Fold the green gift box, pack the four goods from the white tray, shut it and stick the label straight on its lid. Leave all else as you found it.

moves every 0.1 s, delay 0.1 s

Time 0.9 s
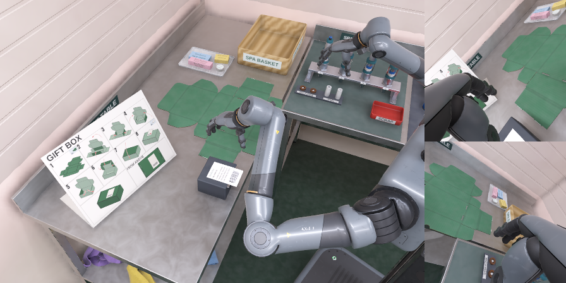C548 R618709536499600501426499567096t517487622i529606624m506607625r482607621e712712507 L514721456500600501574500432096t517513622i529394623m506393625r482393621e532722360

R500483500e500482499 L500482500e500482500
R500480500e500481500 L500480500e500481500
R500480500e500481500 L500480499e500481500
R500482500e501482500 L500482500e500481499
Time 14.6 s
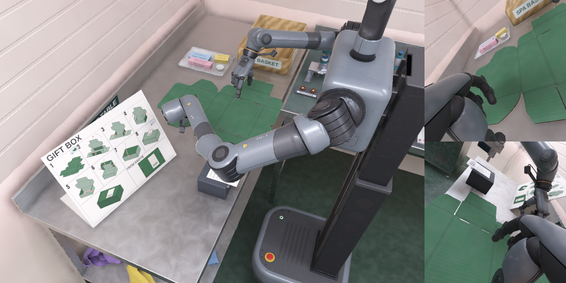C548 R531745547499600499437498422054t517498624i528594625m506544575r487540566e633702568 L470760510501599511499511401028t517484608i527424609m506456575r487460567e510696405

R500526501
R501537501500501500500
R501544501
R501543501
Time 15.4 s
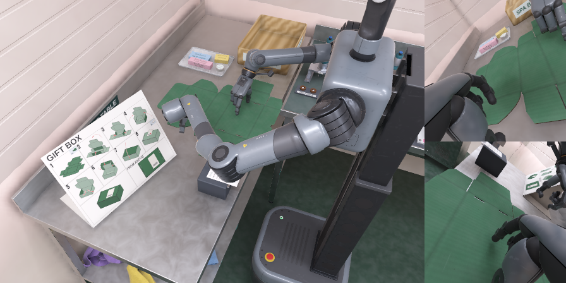C548 R531772548499600498436498423054t517498624i528594625m506544575r487540566e632710563 L470760510500599511499511401028t517484608i527424609m506456575r487460567e510696405

R485507501t499502500
R477507503
R474507504t498505501
R474507503t497507501
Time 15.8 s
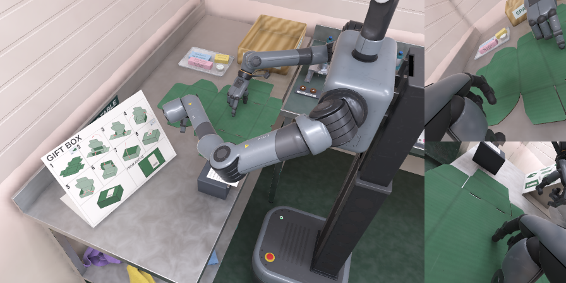C548 R526773548499600498436498423059t519494623i528595625m506544575r487540566e626712562 L471760510500599511499511401028t517484608i527424609m506456575r487460567e510696405

R476507502t497508501i500499500
R481511502t497509501
R487514502t497509501
R494515502t496511501i500499500
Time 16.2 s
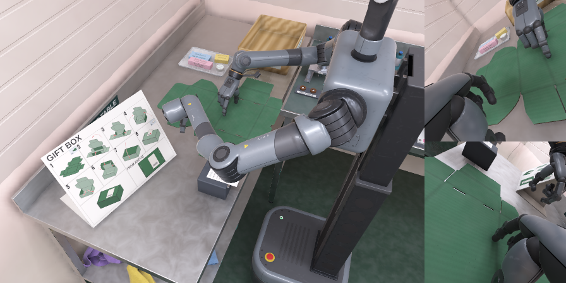C548 R516773549499600498436498423059t518494623i528594625m506544575r487540566e616713562 L471760510500599511499511401028t517484608i527424609m506456575r487460567e510696405

hold
Rt496513502
Rt495513502i500498501
R498512502t495514502
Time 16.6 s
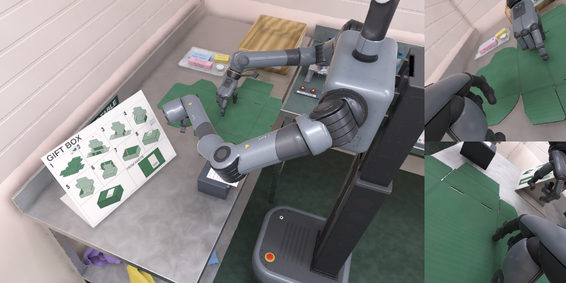C548 R515773549499600498436498423059t518494623i528594624m506544575r487540566e615713562 L471760510500599511499511401028t517484608i527424609m506456575r487460567e510696405

R498500503t495515501
R500488502t497510501i499495501
R514482497500499501500t501506498i500495499
R533483492500497501500t503501495
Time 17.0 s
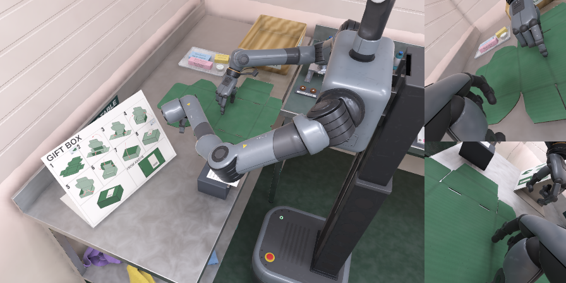C548 R515770549499600499436499423045t514506624i528591626m506544575r487540566e616712563 L470761510501599511499511401028t517484608i527424609m506456575r487460567e510696405

R547491489500496501500t503502493i500497496
R552497488500496500500t501506498i499493499
R552501488499496499500t501518499i498480497m500500498r500500498 L500501501
R550502488499496499500t500500499i500498497m500500501r500500501
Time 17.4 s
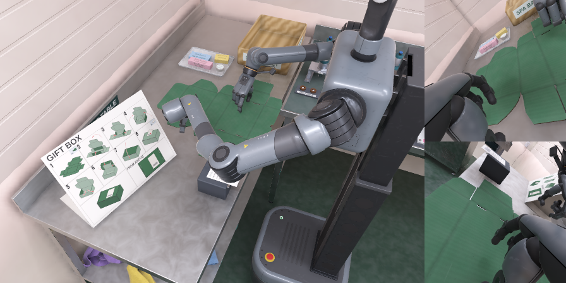C548 R536766545498600499441498420038t517510619i527584623m506544575r487540566e633708564 L470760510500599511499511401028t517484608i527424609m506456575r487460567e510696405

R550502488500496500500t501507498i500493499m500500499r500500499e544485491 L499501499
R551501487500496500500t501514496i499488498m500500497r500500497
R552501487500496499500t500493498i501506497m500500501r500500501 L501499499
R549503488499496499500t499495502i500504499m500500501r500500501
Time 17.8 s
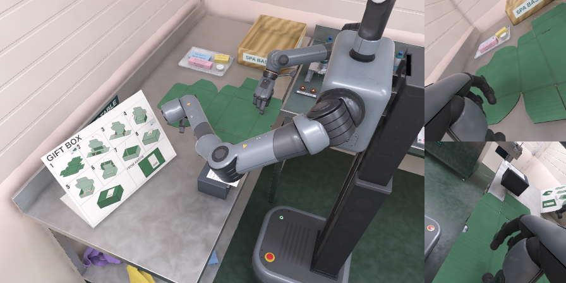C548 R558767539498600499445498416017t518523617i526570621m506544572r487540564e653701560 L470760510501599511499511401028t517484608i527424609m506456575r487460567e510696405

R540509489t499491499i501506495m500500503r500500503
R529514491500499500500t500503491i500497490m500500501
R515517494500499500500t500498492i500502493
R504518497t500492501i501509503
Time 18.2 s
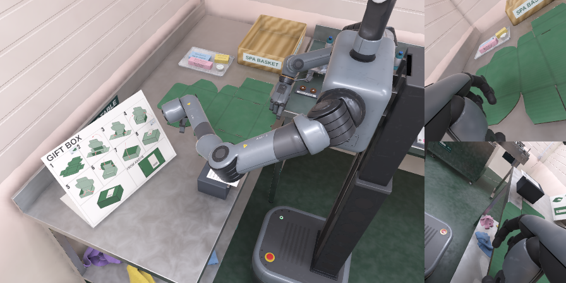C548 R573771535498600499448498415026t517517613i526575613m506544575r487540567e666693555 L470760510501599511499511401028t517484608i527424609m506456575r487460567e510696405

R493512500
R486504503
R481500503
R478500502
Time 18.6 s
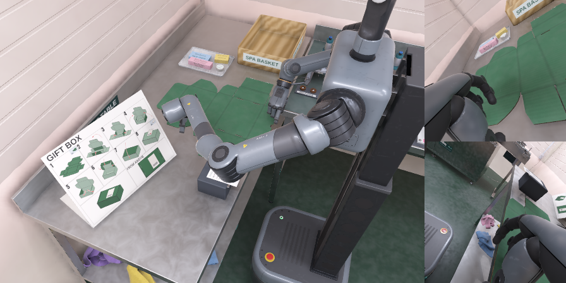C548 R570775535499600498448498414040t517508617i527585618m506544575r487540567e663696555 L470760510500599511499511401028t517484608i527424609m506456575r487460567e510696405

R476500501
R474499502t498501500
R466499505501501502500t497502500i500504501
R459499508t496502500i501507501 L495504501
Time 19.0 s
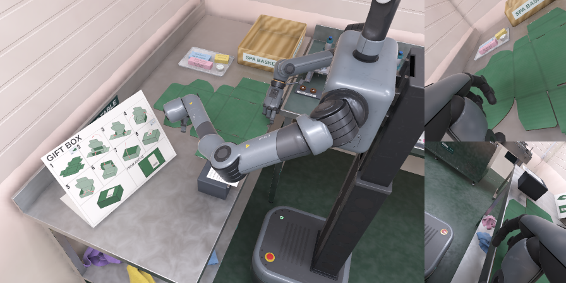C548 R566776534502600497450499413038t521506617i527578617m506544575r487540567e657701558 L472759510500599511499511401028t517484608i527424609m506456575r487460567e510696405

R460499510t494502500i501511502 L492506501
R493503502500500499500t492503500i501514502 L491507502 B500500500
Ri501517502
Rt490503499i501512500
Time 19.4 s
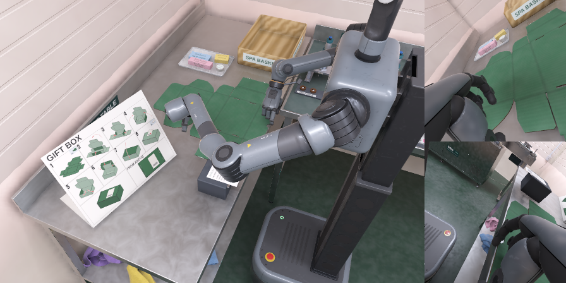C548 R565776533505600497454500411041t521506617i527585619m506544575r487540567e654702559 L472759511500599511498511401028t517484608i527424609m506456575r487460567e510696405

Ri500502500
Rt488506499i500502500
R492503503t487505499i500500499
Rt487505499i500499500 L496503502
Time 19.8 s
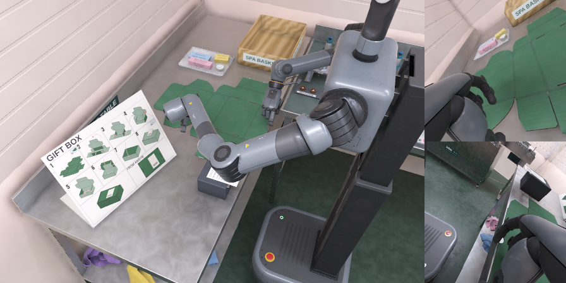C548 R565776533506600497452500412043t521507617i528588619m506544575r487540567e654701559 L472759511500599511499511401028t517484608i527424609m506456575r487460567e510696405

Ri500498500
Rt486505498i500497500
Rt485506498 L498501500
R494502503i500496500
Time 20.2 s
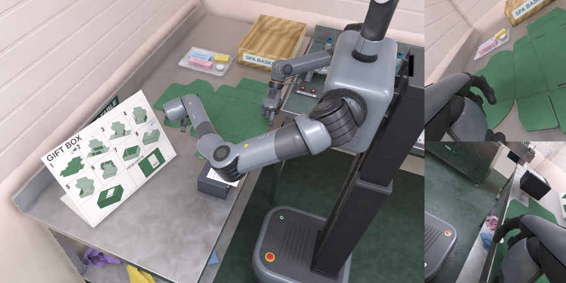C548 R565776533506600498451501413042t521507617i527588618m506544575r487540567e655701559 L471760511500599511498511401028t517484608i527424609m506456575r487460567e510696405

R500500503500501504500t485506498
R506498504501502506500t485505497
R509496505501501505500
R508494507501499504500t491500498i500501500
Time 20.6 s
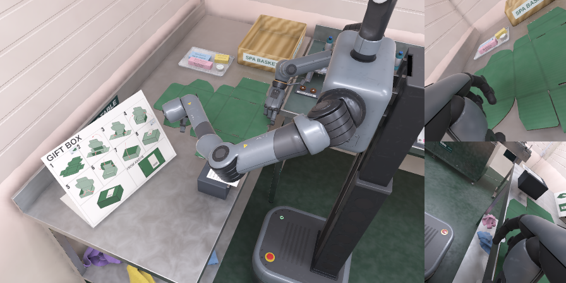C548 R568775534502600498448499415035t513512616i527584618m506544575r487540567e659699557 L471760511501599511499511401028t517484608i527424609m506456575r487460567e510696405

R504495505t494498499
Rt507496502
R501501500500500500500t510496502 L500501501
Rt510497502
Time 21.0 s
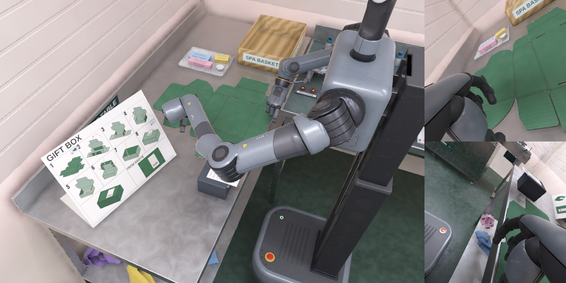C548 R569774535499600499449498414038t509510616i527585618m506544575r487540567e662696557 L470760511501599511499511401028t517484608i527424609m506456575r487460567e510696405

R500500500
R495500503
R489501504 L500500499
R486501504
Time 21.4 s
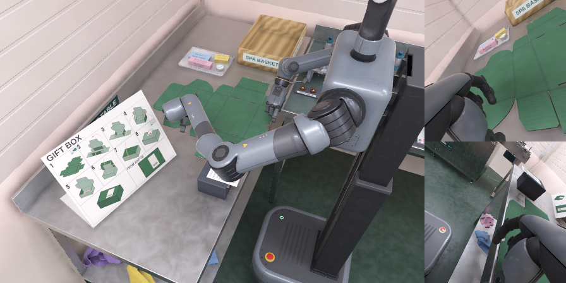C548 R568774536499600499449498414040t517508617i527585618m506544575r487540567e662697557 L471760511500599511499511401028t517484608i527424609m506456575r487460567e510696405

R486500502
hold
R498500500
hold
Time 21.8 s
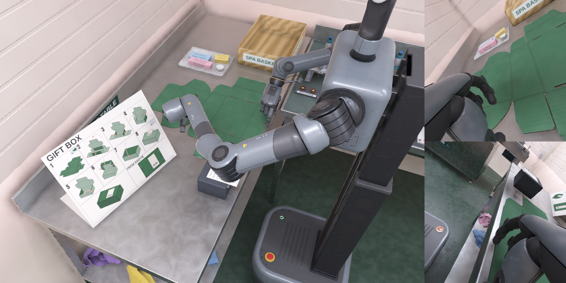C548 R563774537499600499448498414040t517508617i527585618m506544575r487540567e658699558 L471760511501599511499511401028t517484608i527424609m506456575r487460567e510696405

hold
R492500503500502500500
R484500505500503500500
R480500507500503500500
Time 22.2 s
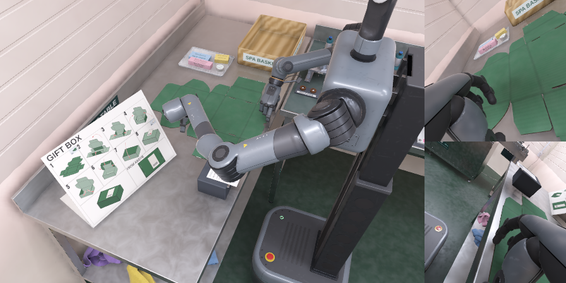C548 R561774538499600499447498415040t517508617i527585618m506544575r487540567e657700558 L471760511500599511499511401028t517484608i527424609m506456575r487460567e510696405

R480500506500503500500
R488500504500502500500
R496500501
R500500500
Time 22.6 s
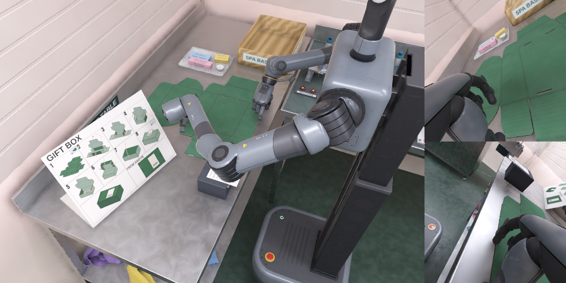C548 R555774540499600499444498417040t517508617i527585618m506544575r487540567e651703560 L471760511501599511499511401028t517484608i527424609m506456575r487460567e510696405

hold
R500498500
R499487500 L500504500
R496476502t500498503i500502504 L501508501500499500500
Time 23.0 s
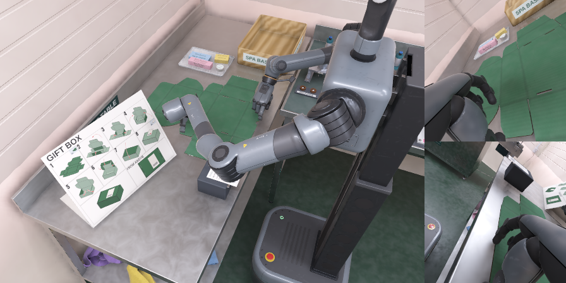C548 R555773540499600499444498417040t517508617i527585618m506544575r487540567e651703560 L471760511501599511499511401028t517484608i527424609m506456575r487460567e510696405

R483479506500501500500t500492507i501508507 L502512501
R467487512500502500500t500492506 L502515500500499500500
R456494516500502500500i500505503 L501517501500498500500
R451497517500502500500t500498500 L501517502
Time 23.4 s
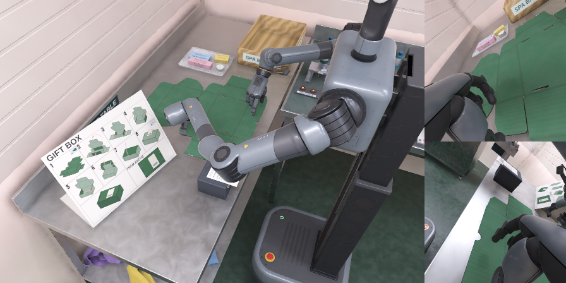C548 R545766543499600499443498418052t517500623i528593625m506544575r487540567e646703563 L472766511501599511500511401028t517484608i527424609m506456575r487460567e511698406

R451498517500502500500t500499500 L501514501500499501500
R453499516500502500500 L501510500
R456501515500502500500 L501509500
R462505513500502501500 L501509501
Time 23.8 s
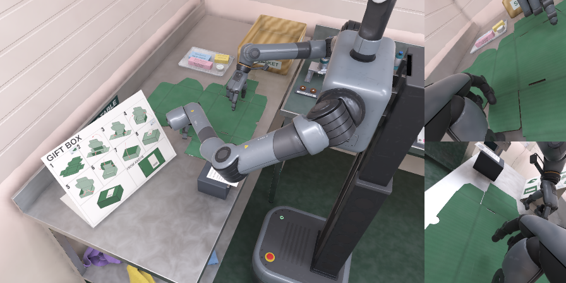C548 R524765551500600498440498420053t517499624i528594625m506544575r487540567e626708566 L472771512500599511501511401028t517484608i527424609m506456575r487460567e512700408

R477514508 L501509501
R493521503 L500509501
R500522500 L501508501
R501519499 L502507500
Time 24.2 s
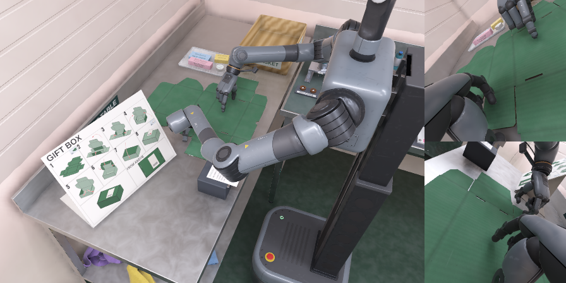C548 R516772554499600498439498421054t517499624i528594625m506544575r487540567e615711564 L472776512500599511501511401028t517484608i527424609m506456575r487460567e513702410

R502513500 L501505500
hold
R503513502t500503501
Rt500504501 L498501502
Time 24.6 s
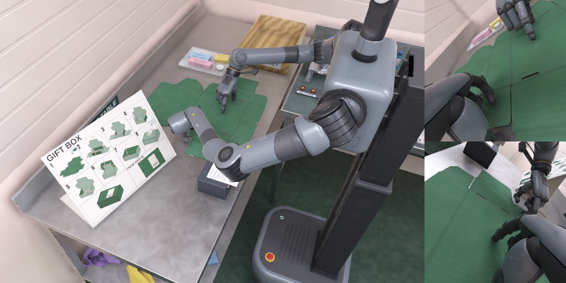C548 R515773553498600499439498421056t517496623i528594625m506544575r487540567e614711563 L473777512499599511501511401028t517484608i527424609m506456575r487460567e514703411

hold
Rt499504501
Ri500499500 L497501502
Rt500507501i500495501m500500499r500500499 L497502503
Rt500512501i499490501m500500497r500500497
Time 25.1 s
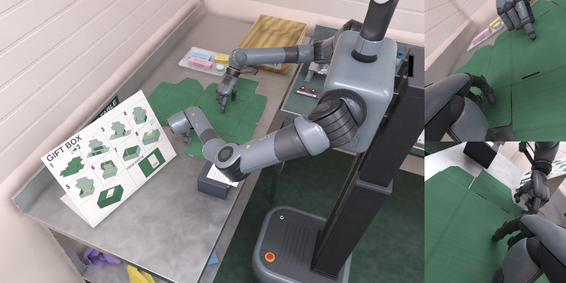C548 R515773553499600499439498421056t517497624i528594625m506544575r487540567e614711564 L472777512499599511501511401028t517484608i527424609m506456575r487460567e514703411

Rt500517501i499484501
Rt500519501i499483500m500500497r500500497 L498501501
Rm500500497r500500497
Rt500516501i499486500m500500497r500500497 L498502501
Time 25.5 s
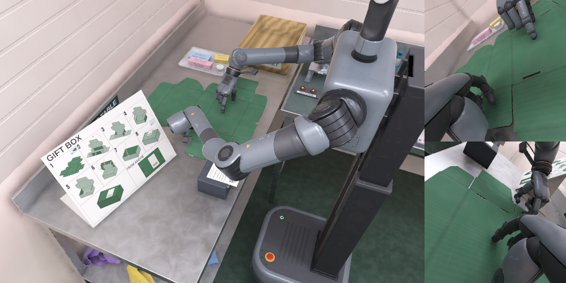C548 R515773553499600499439498421054t517498624i528592625m506544572r487540564e614711564 L472777512499599511501511401028t517484608i527424609m506456575r487460567e514703412

Rt500512501i499493501m500500497r500500497 L498504502
Rt500508501i500498501m500500497r500500497 L499505502
Rt500505500i500500501m500500497
Rt500502500i500502500m500500497r500501498
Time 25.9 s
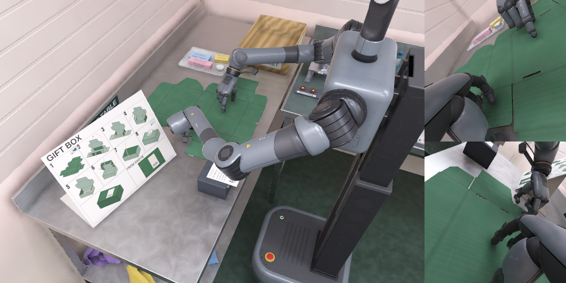C548 R515772553498600499439498421048t517501624i527587626m506544568r487540560e614711564 L472777512499599511501511401028t517485608i527424609m506456575r487460567e514703412

Rt500501500m500500499r500502500
Rt499500500i501503499m500500502r500501501
Rt500499500i501504499m500500504r500500503 L499504503
Rm500500504r500499503 L501504507
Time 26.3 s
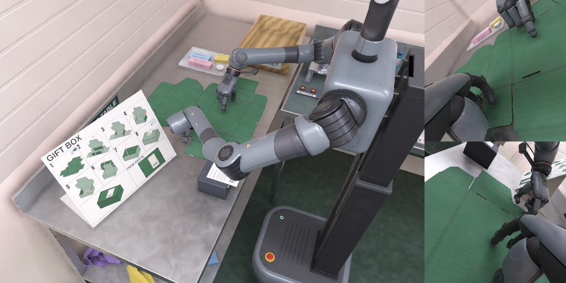C548 R515772553499600499439498421048t517501624i527588625m506544567r487541560e614711564 L472777512499599511501511401028t517484608i527424609m506456575r487460567e514703412

Rm500500503r500499503 L503504510
Rm500500503r500500503 L503503511
Rt500499500i501505500r500500502 L503503509
L501503506
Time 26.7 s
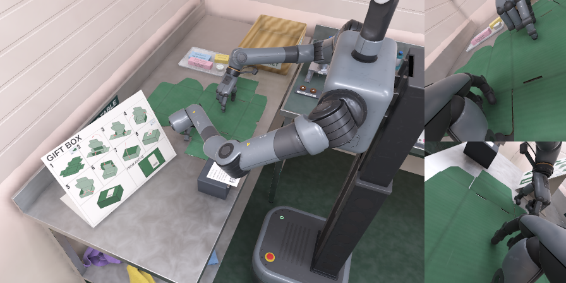C548 R515772553499600499439499421048t517501624i527588625m506544572r487541564e614711564 L473777515499599510501510401029t517485608i527424609m506456575r487460567e514703414

Rm500500501r500500501 L501502505t500499500
L500498505t501498500
L500495505
L500492505
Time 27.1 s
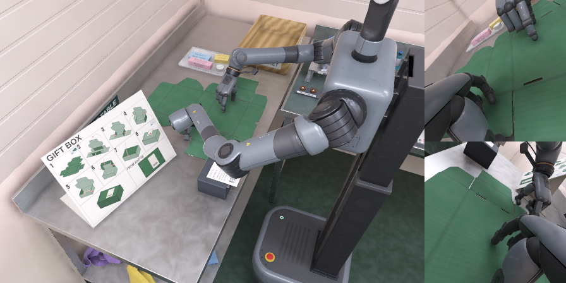C548 R515772553499600499439498420049t517500624i527588625m506544573r487541565e614711564 L474776515499599510501510401029t516486609i527424609m506456575r487460567e514703414

R503514501m500500501r500500501 L501489506
L502487508t502497499
L503484512t502497498e495492500
L505481516
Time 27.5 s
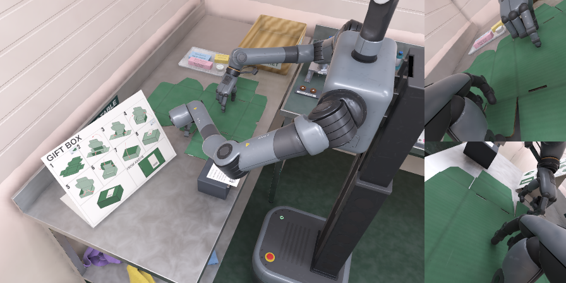C548 R515772553499600499439498421049t517500624i527588625m506544574r487541566e614711564 L474771516499599510501510401029t516486609i527424609m506456575r487460567e513701413

L508481521t503496498
L510484526
L512488531
L513496533
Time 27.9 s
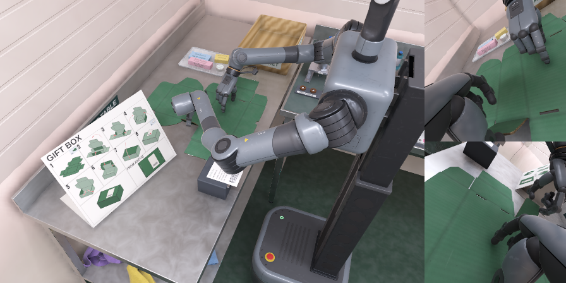C548 R515772553498600499439498421050t517499623i527588625m506544574r487541566e614711563 L477761523499599511501511401027t517484607i527424609m506456575r487460567e511698415

L512506533
L512516532
L511525529t500503501
L509531526t499506502
